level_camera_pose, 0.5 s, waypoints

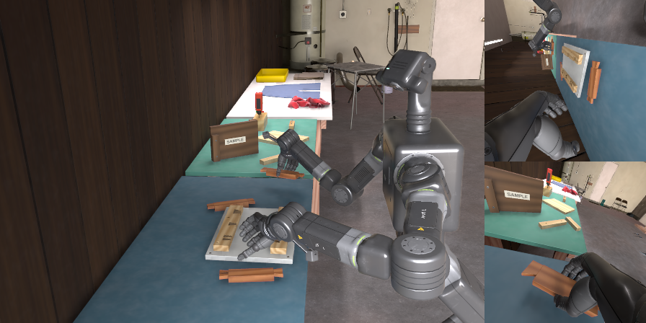R 138 761 1987, -28 95 14, 43 -1 90, 35, tips 16 22 124, 21 72 125, 4 72 125, -12 72 121, -28 71 110. L -14 648 1139, -72 67 19, -25 0 -97, 62, tips 15 -8 124, 21 -85 125, 4 -86 126, -12 -85 122, -28 -87 109. Base. Camera 842, -1 34 94, 100 4 0
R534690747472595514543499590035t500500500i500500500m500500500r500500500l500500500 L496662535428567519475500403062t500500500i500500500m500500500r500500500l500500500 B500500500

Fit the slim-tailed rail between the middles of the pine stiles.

R531688734469595503506499600021t499529491i500483496m500492498r500497499l500499500 Li500499500m500499500
